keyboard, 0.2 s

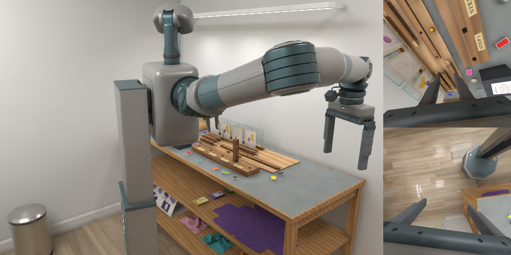R 448 375 887, 0 100 0, -31 0 95, 128. L 128 633 2013, 9 89 44, -94 23 -27, 44. Base. Camera 774, -1 30 96, 100 2 0

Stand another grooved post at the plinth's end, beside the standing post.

L> a16 f18 w25 k7 q4
